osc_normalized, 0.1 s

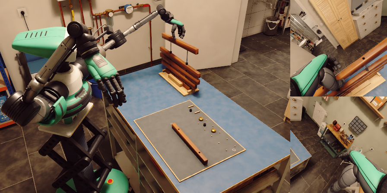R 431 -321 594, 0 0 -100, 88 -48 0, 96, tips 15 -12 123, 21 106 124, 4 106 125, -13 107 122, -28 104 102. L 463 691 360, 8 -7 -99, -77 -64 -1, 37, tips 15 -21 125, 21 -73 126, 4 -73 125, -13 -72 122, -28 -75 109. Base. Camera 769 -975 1096, -26 77 -58, 96 29 -5

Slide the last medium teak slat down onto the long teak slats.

[0.000, 0.000, 0.000, 0.000, 0.000, 0.000, -1.00, 0.000, 0.000, 0.000, 0.000, 0.000, 0.000, 0.000, 0.000, 0.000, 0.000, 0.000, 0.000, 0.000, 0.000, 0.000, 0.003, -0.004, -0.040, 0.000, 0.000, 0.000, 0.24, 0.000, 0.000, 0.000, 0.000, 0.000, 0.000, 0.000, 0.000, 0.000, 0.000, 0.000, 0.000, 0.000, 0.000, 0.000, 0.000, 0.000, 0.000]
